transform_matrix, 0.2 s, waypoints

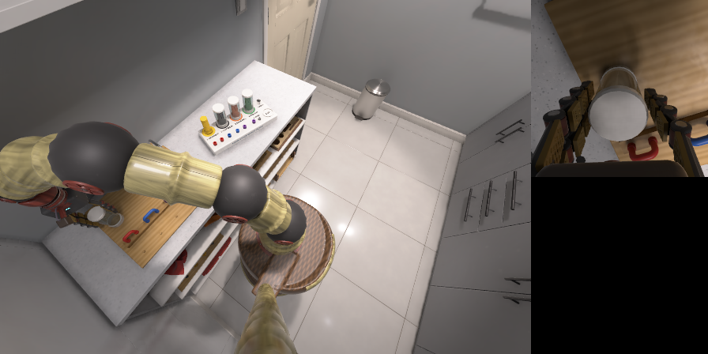R 638 332 89, 0 0 -100, -32 -95 0, 63. Base. Camera 14 143 794, 25 -38 -89, -83 -55 1
matrix: 0.947 -0.320 -0.002 0.638 -0.320 -0.947 0.003 0.332 -0.003 -0.002 -1.000 0.089; gripper: 0.063
base: 0.000 0.000 0.000

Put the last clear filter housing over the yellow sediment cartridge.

matrix: 0.947 -0.321 -0.006 0.638 -0.321 -0.947 -0.007 0.332 -0.003 0.008 -1.000 0.089; gripper: 0.048
base: 0.000 0.001 0.000
